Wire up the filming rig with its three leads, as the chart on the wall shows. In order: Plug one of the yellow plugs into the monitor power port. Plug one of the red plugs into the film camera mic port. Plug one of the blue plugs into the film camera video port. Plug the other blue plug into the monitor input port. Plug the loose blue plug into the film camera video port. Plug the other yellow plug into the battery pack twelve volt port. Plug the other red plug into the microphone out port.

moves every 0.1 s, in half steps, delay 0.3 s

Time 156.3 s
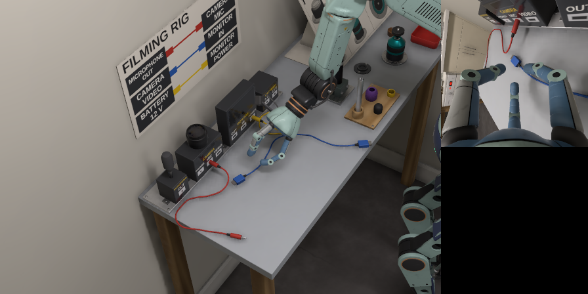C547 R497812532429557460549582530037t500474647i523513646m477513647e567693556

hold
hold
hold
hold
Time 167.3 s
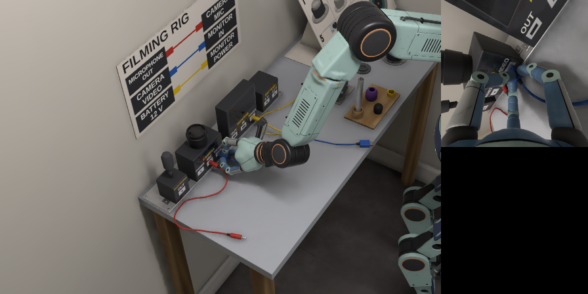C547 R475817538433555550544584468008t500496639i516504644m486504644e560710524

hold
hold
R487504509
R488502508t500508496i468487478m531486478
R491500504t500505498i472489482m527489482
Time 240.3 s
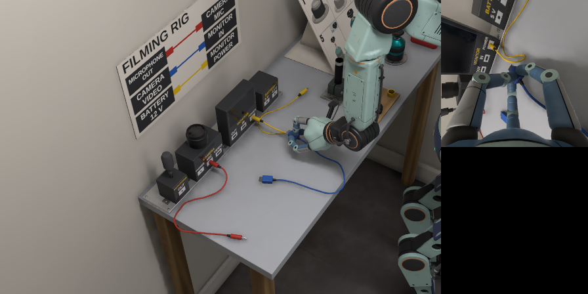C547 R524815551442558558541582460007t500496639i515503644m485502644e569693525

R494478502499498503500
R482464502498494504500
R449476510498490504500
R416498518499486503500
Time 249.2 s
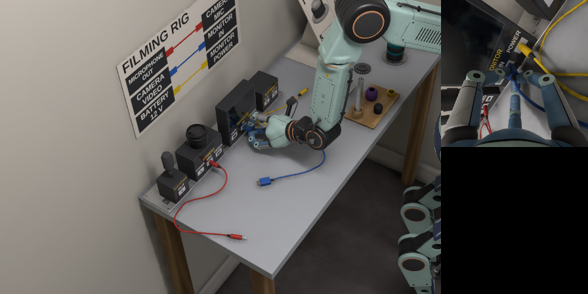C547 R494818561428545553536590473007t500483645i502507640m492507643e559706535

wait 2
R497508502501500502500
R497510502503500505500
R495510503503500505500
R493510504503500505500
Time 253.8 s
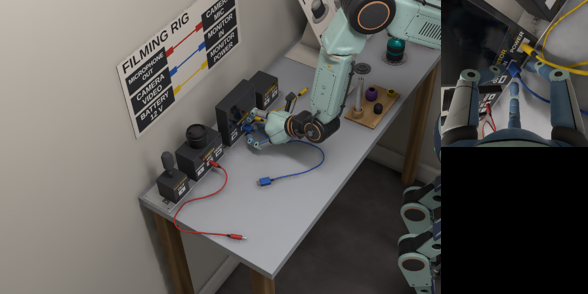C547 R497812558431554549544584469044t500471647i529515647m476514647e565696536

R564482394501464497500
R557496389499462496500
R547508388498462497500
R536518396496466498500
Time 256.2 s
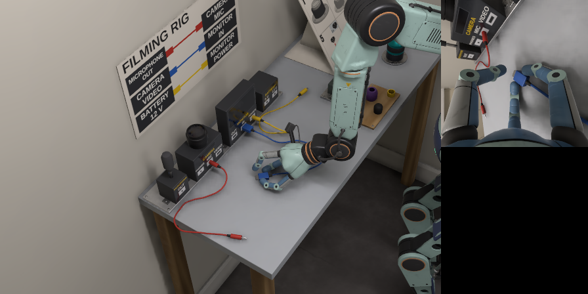C547 R499822527420558516557582489018t500484641i517507642m484506642e564701526

R505502518501510502500i504504502m495504502
R504502509i501501500m500501500
Ri500501500
R499502503m503501500
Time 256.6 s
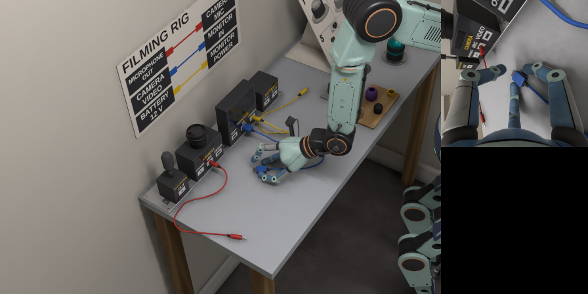C547 R500822532421557521555582485039t500474646i523513647m474513647e563701528

hold
Rm502502500
Rm502502500
R497502507500498500500i501502501m502502500
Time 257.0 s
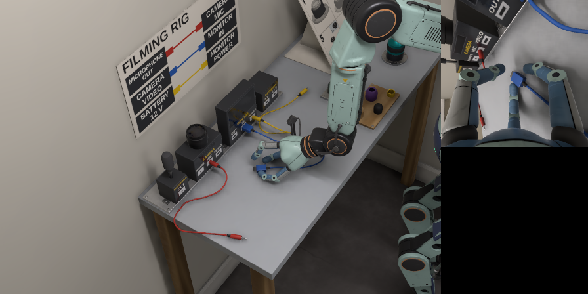C547 R500822533421557522555582485037t500473646i523513646m476513647e563701528

R493502514500494500500
R493502522499490498500
R495502525499490498500
R499502523500492500500m501502500
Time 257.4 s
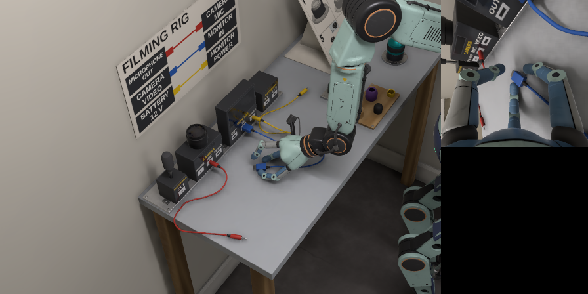C547 R499822534420557520555582486036t500473646i523513646m477513647e563701530

R500502517500494500500i502503501m501503500
R500502510500496500500
hold
hold
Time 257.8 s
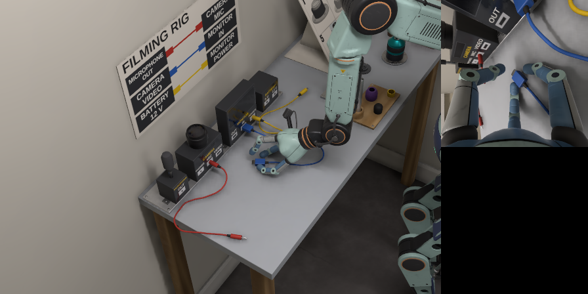C547 R498822539420557515556582489036t500473646i522513647m478513646e562700536

R504504495500498500500m500502500
R507506493t500505500i496498500m505498500
R506506494t500512500i489495500m509494500
R502508496i488495500m509495501
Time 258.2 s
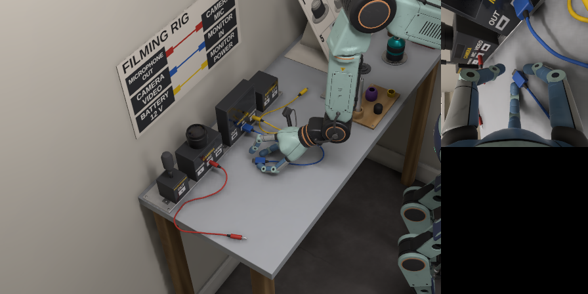C547 R499822539419557514556582490036t500473646i523513647m478513646e562700536

Rt500504500i497500499m502499500
R500504500t500504497i490496494m509496495
Rt500513491i478490485m522490485
Rt500523485i467484475m532484475
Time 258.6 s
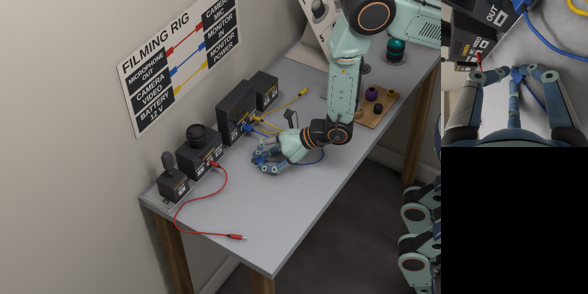C547 R499823538419557514556582490020t500484646i517507647m483507647e562701535

Rt500520487i467485474m533485474
R500500500t500512492i467488475m533488475
Rt500510494
Rt500509494
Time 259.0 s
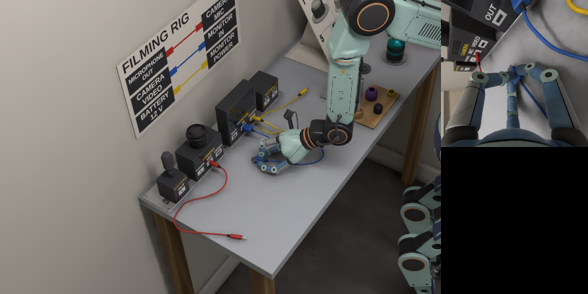C547 R499823538419557514556582490008t500496639i515502644m485502644e562701535

hold
R500498500m533489475
R500488500i467489475
R500478500m534489475
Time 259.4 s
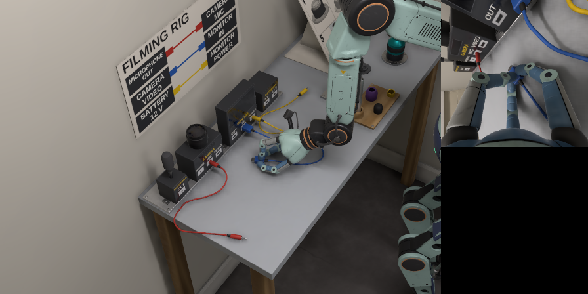C547 R499823538419557514556582490007t500496639i515502644m485502644e562701535

R499464498500508500500t500509495
R499458498500516500500i466489475
R501472497500514500500
Ri466489474
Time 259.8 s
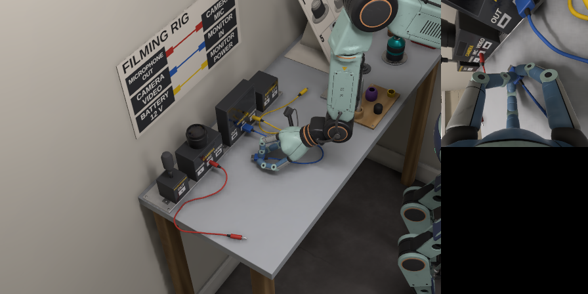C547 R499817538420557517556582487007t500496639i515502644m485502644e564697535

Rm534490474
Rt500508495
R497496499
R492482496503504501500
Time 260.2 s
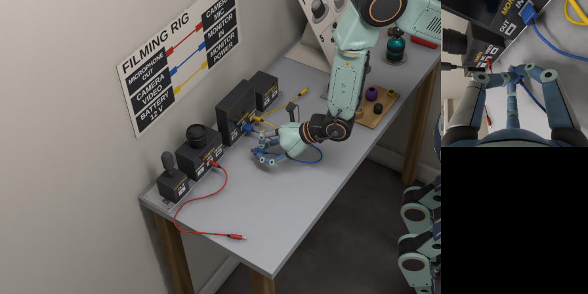C547 R499815538421557521555582485007t500496639i515502644m485502644e566694533

R483470492505510504500
R459480486505520504500
R437502482506530501500
R428520483501536497500i465490474m535490474
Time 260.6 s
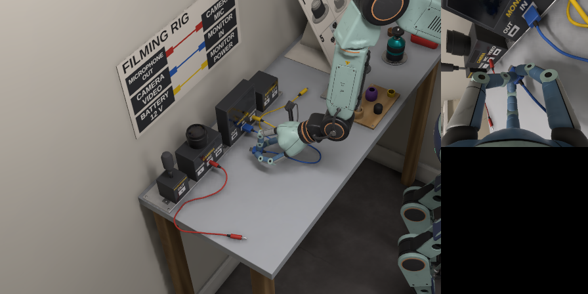C547 R496810537421555527553583484007t500496639i515502644m485502644e568692531

R432528488495538496500
R442526500493532497500
R458520509496520501500t500507496
R477510508498510501500
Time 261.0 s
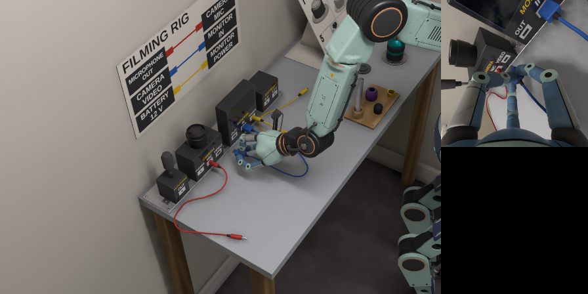C547 R481815534432557546548582469007t500496639i515502644m485502644e564702524

Ri465490473m535491473
R500500500
Rt500512492i466487475m534487475
hold
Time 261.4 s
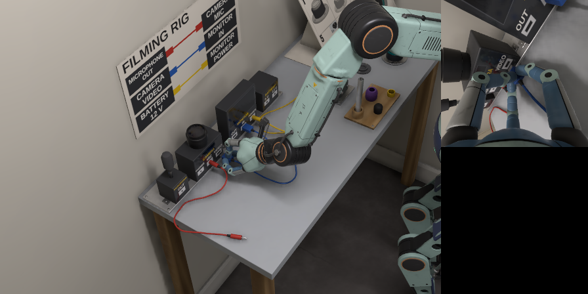C547 R477817536435558550546582465007t500496639i515502644m485502644e561707523

R499500503503500501500
R496498505505500504500t500513492i466487474
R493500504
R492500506503500501500
R490500507
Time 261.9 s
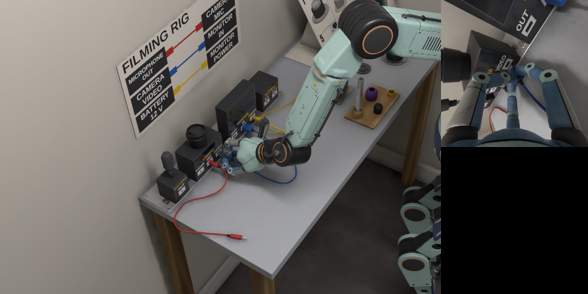C547 R477817536435557550545582466007t500496639i515502644m485502644e561708523

R492500506i465486474m535487474
hold
hold
hold
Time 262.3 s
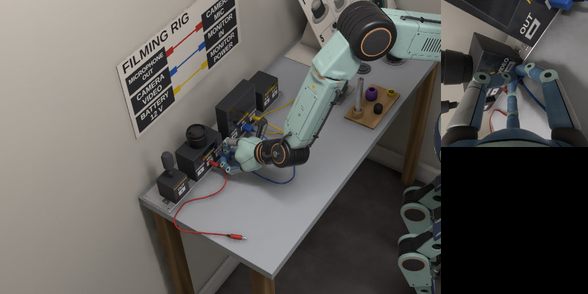C547 R476816538434555551545583468007t500497639i515502644m485502644e560709523

R498500501
hold
R497500499
R496500501
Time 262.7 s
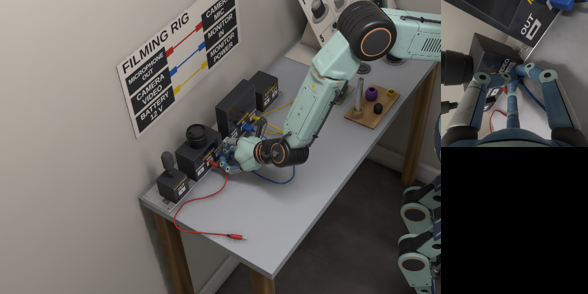C547 R476816538434555551545583468007t500497639i515502645m485502645e560709523

R495500503
R493502504
hold
hold
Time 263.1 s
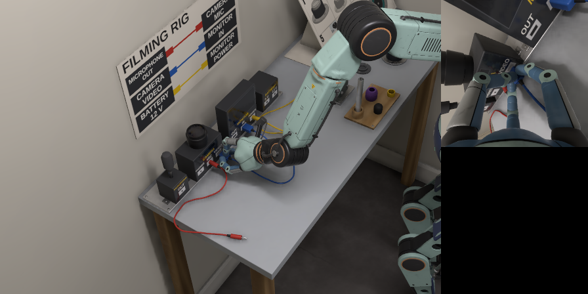C547 R475816538434555551545583468007t500497639i515502645m485502645e560709523

R492502503
R491502504
R489502505
R487504506
hold
R488504508
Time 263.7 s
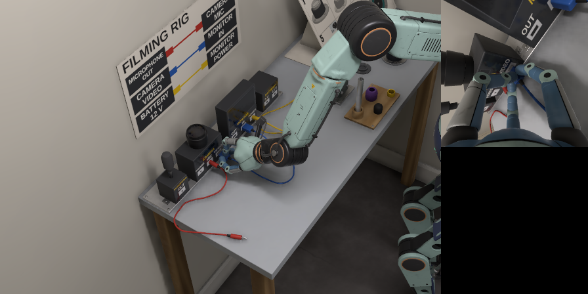C547 R475816538434555551545583468006t500497639i515502645m485503645e560709524

hold
hold
R486504507
hold
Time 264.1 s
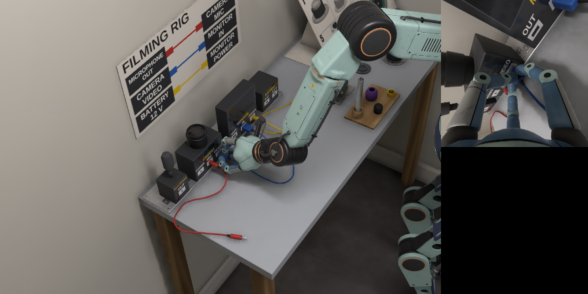C547 R475816538434555551545583468006t500498638i515502645m485503645e560709524

R487506509
R487506509
hold
hold
R485506510
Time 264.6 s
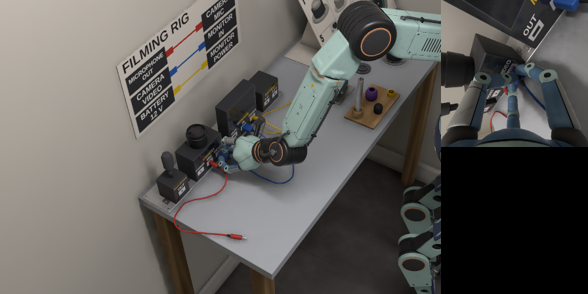C547 R474816538434555551545583468005t500499638i515502645m485503645e560709524

hold
R485506510
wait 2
R487506509t500508495i467488476m533486476
R488504508t500507496i469487478m531486478
R490502507t500502500i476490485m524490485
R492502506t500489506i491499496m509499496
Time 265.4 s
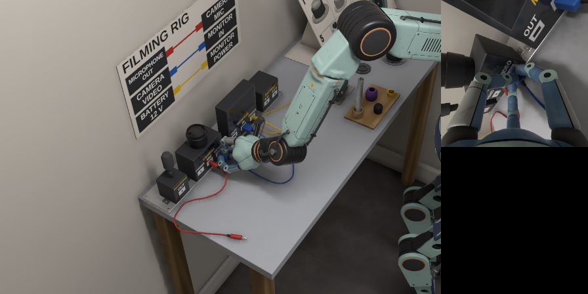C547 R474816538434555551545583468005t500499637i515502645m485503645e560709524

R493500504t500481508i502506501m498505501
R495500503t500478508i505508502m494507502
R497502502t500484505i506509502m493509503
R501504497t500490502i505509501m492509502
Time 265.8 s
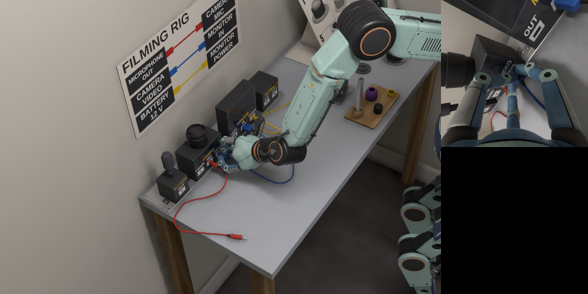C547 R474816539434555551545583468016t500486644i518504646m485505645e560709524

R505508497503500505500t500490503i502506500m492510502
R508512494507500510500t500491503i499502500m492508502
R508514494507498514500t500493503i498499500m493506502
R508514494507498514500t500495502
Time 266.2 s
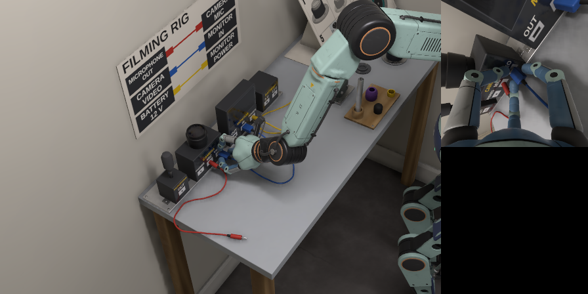C547 R475817538433553552543585469032t500478646i522513647m480512646e560710524

R507508496t500499501m497502501
Rt500503499m499500500
Rt500504499m503496499
Rt500505499i498499500m505494499
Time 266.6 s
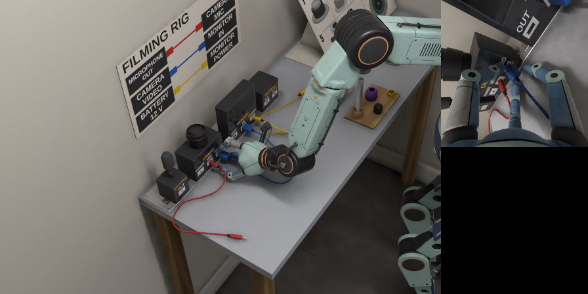C547 R476819537429546553536589473038t500472648i521512647m476517648e559714521

Rt500508497i492495497m509493496
Rt500502500i498499500m504497500
Rm501499500
Rt500501501i500500501m501499501
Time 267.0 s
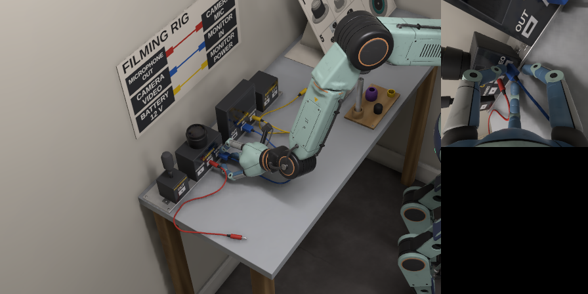C547 R476819537429546553536589473029t500478647i519511646m480512647e559714521

R500502500t500507498i492495497m507495497
Rt500515493i482490490m517490491
Rt500504498i495497498m504497498
R498502501t500514493i484491490m516491491
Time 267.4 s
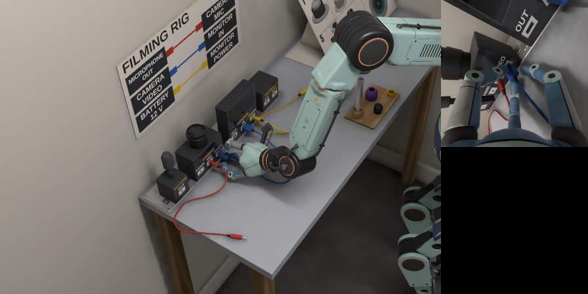C547 R476819537429546553536589473022t500481647i516509646m483510646e559714521

Rt500524486i473484480m527485480
R498502501t500528482i469481473m532482474
Rt500528483i476482478m526483477
R500508500m523484479
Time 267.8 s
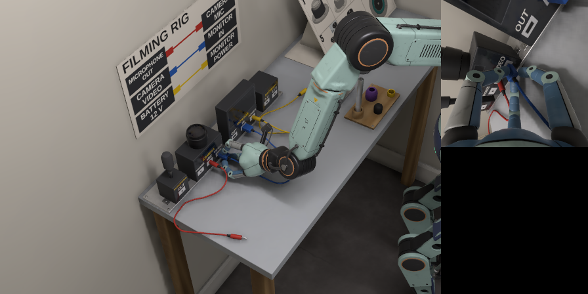C547 R476818537428545553536589473008t500483645i505507642m493507642e559714521

hold
hold
hold
hold
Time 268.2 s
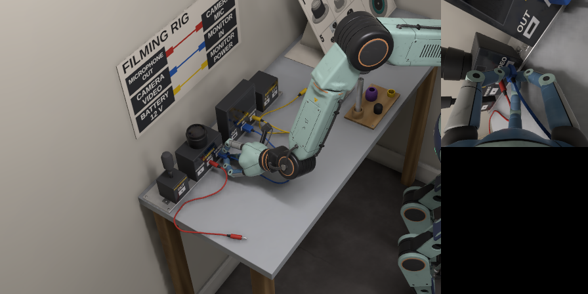C547 R476818537428544553535590473007t500483645i505507641m494507642e559714521

R499510503503498501500
R499512503506498506500
R497514502504500507500
R495514503504500507500
R493514507
R490514510
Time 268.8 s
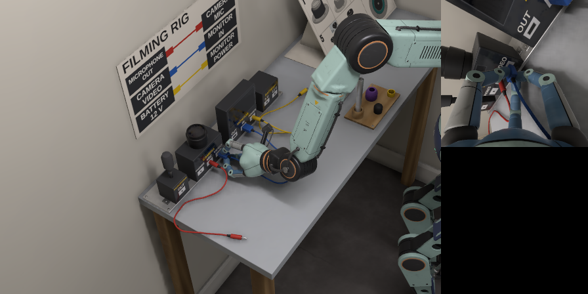C547 R476819537426539554531592477007t500483645i505507641m494507642e558717520

hold
hold
R490512510501500502500
R488512511503500505500
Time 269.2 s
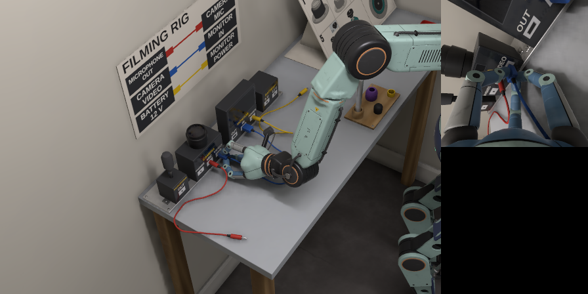C547 R476819537425536555529593478007t500483645i505507641m494507642e557719520

R488512511505500504500
R486512512504500502500
R485510513
R488510511
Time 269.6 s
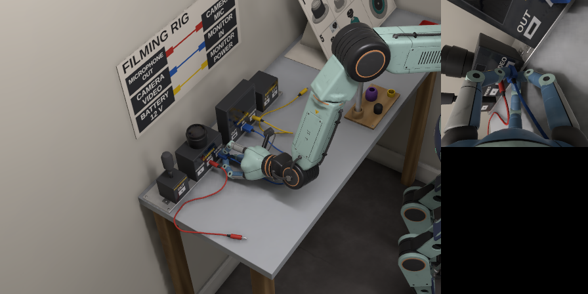C547 R475819538423531556525595482007t500484644i504508641m494507642e557722519

Ri479483480
hold
hold
R498506504m522483480
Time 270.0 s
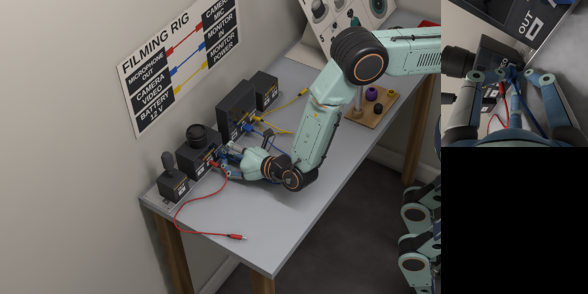C547 R474819538423529556524596483007t500484644i504507641m494507642e556723520

R504502499
hold
R503504501
hold
hold
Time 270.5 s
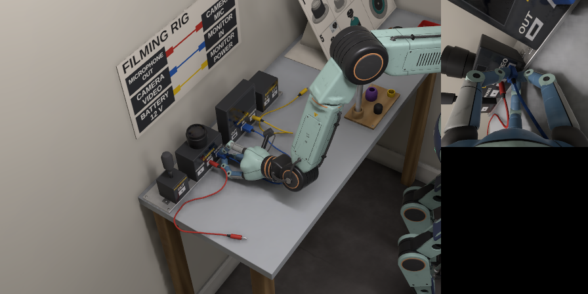C547 R475819538423530556524595482007t500484644i504507641m494507642e557722519

R500504500
R498506501t500525486i481484482m521485482
Rt500522488i483486485m518486485
Rt500521489i485487487m516487487
R502506499t500515493i491491493m510491492
R505506497498500497500t500504499i504499501m497498501
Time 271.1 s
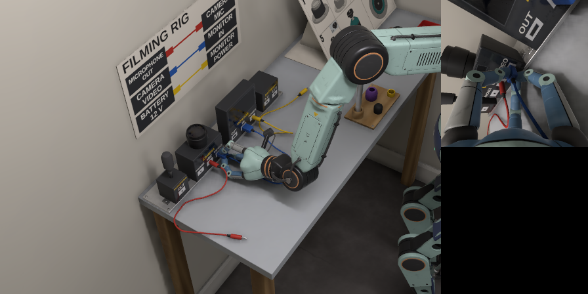C547 R475819538423530556524595482007t500484645i504507641m494507642e557722519

R512502492494500492500t500495502i514504505m488504505
R518496488490500485500i514505505m487504504
R520486487485500481500t500497500i514504504m488504503
R517476486483502478500t500499500i506502502m495502502
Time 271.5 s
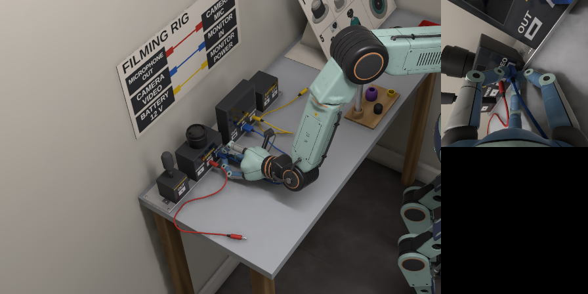C547 R476819538424533556526594480013t500480646i508508643m491507643e557720519

R512468489485502478500t500501500i501500501m499501501
R510462493488500482500t500501500i499499500m501500500
R521462498492500488500t500506498i492496497m507496497
R533464506497502495500t500501500i498499500m502499500
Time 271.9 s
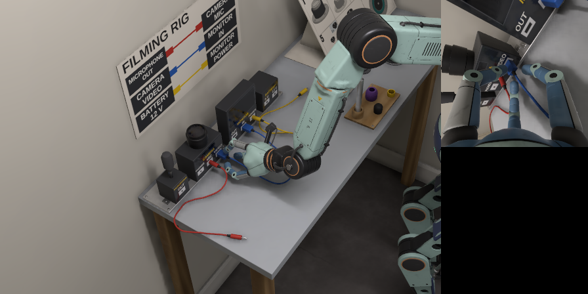C547 R480815535430549552540587471029t500478647i520511647m480511647e561708521

R549466530498518497500
R561470555495536496500i502501501m498501501
R564478570495546496500
R562486574495552496500
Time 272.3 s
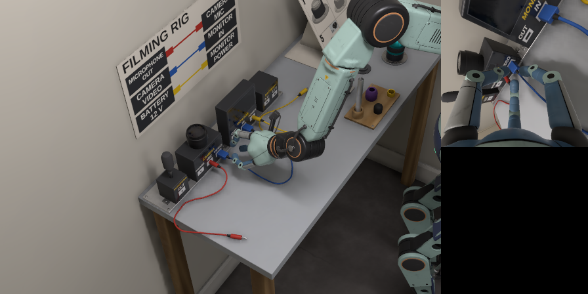C547 R489806539438556555542583463023t500480647i517510647m483510647e567697523

R557492573493556497500
R552496573493556497500
R548500571494554499500
R547502572494556499500
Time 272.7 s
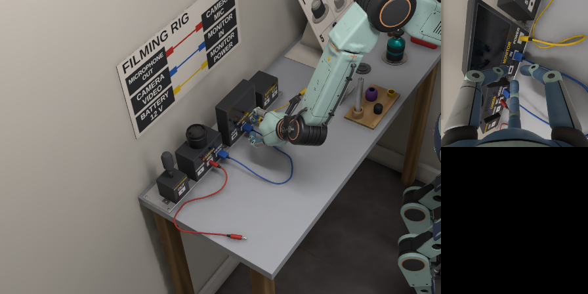C547 R503804555463561571526580445025t500480647i517510647m482510647e569692527

R544504569492556498500
R543504567490554500500
R539506565491552501500
R539508565491554501500
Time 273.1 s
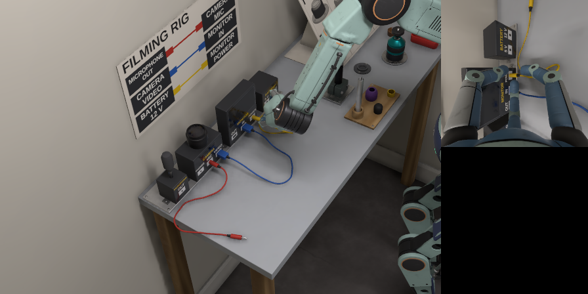C547 R514804571494565575501576435025t500480647i517510647m482510647e567693534

R538512564492552498500
R535516563492546498500
R530520555496530498500
R522520540499516496500
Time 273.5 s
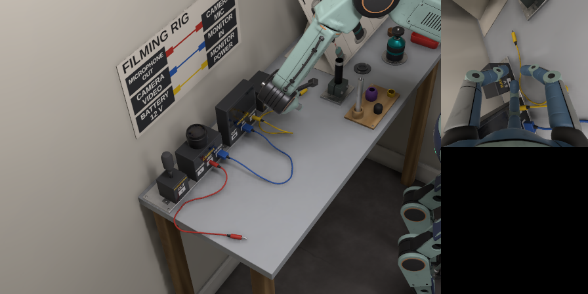C547 R522806583520570569477571434025t500480647i517510647m482510647e565695544

R515512522
R504504507
hold
R499500498500500500500
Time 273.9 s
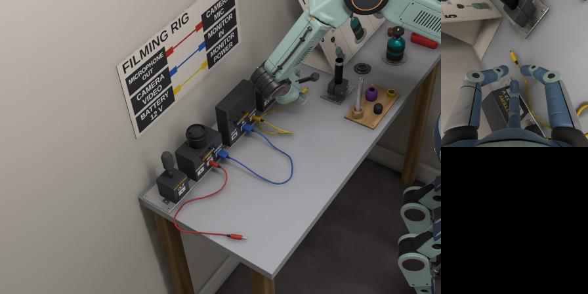C547 R528810592531571563469571437025t500480647i517510647m482510647e563699551

R499502503
R506514515500498500500
R510526529500496500500
R512532535500496500500
R515534536500494500500t500501500i499500500m501500500
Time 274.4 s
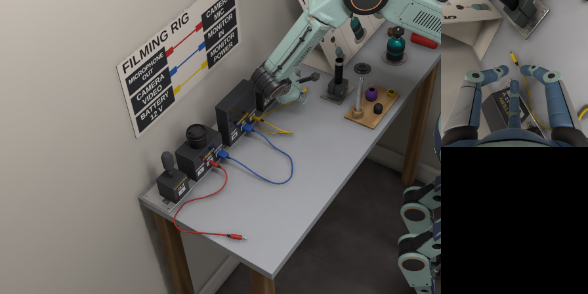C547 R528811594531571564469571436025t500480647i517510647m482510647e563699552

R515534533t500508497i490494496m509495496
R515532533t500503500i498498500m503499500
R511528524t500510496i488493494m512493494
R507524514t500501502i499500502m500500502
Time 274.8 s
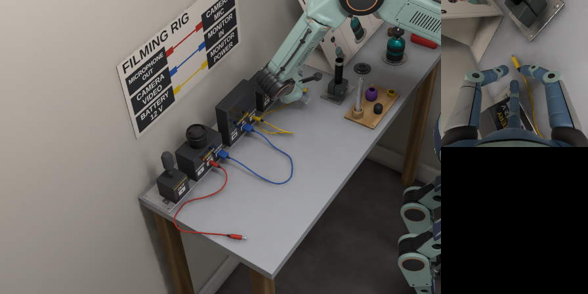C547 R531819602529571564471571435021t500481646i516509646m484509646e562703556

R502514506t500502501i499499502m501499502
Rt500500502i504503502m496504503
R500504500t500503498i495498497m505499498
Rt500503498m505499497
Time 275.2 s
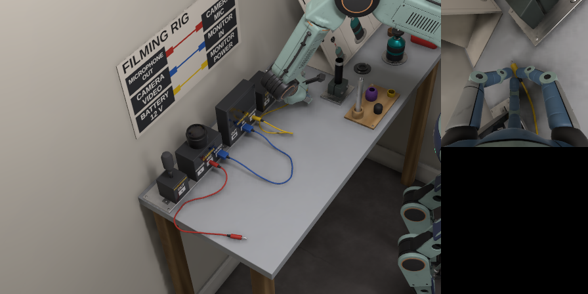C547 R532823605529571565471571435008t500487645i511505645m489505645e560706559

R502504499t500504498i492497497m507498497
R502504499i493498498
hold
hold
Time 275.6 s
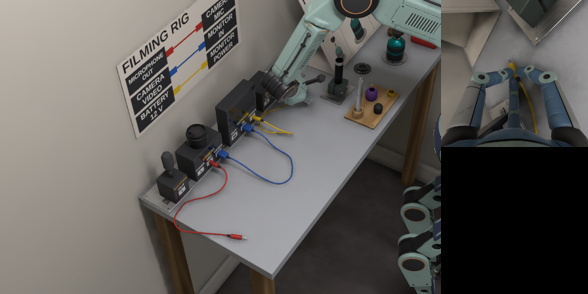C547 R532824605529571565471571435007t500490645i511504645m488504645e560706559

hold
R500500500
R500488500
R501474502
R501460502
R500456500
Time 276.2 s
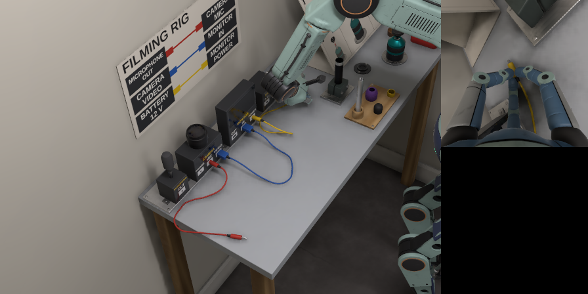C547 R532823605529571565471571435006t500491645i510504646m488504645e561705558

R499472498
hold
hold
hold
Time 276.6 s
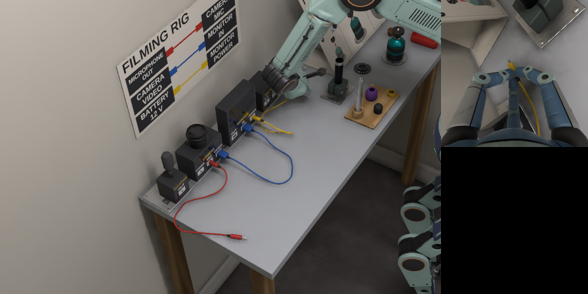C547 R532815605529571565471571435005t500491644i510504646m489504645e564700558

R499488496503486498500
R499476491508472494500
R500480486509462492500
R500490486509454489500
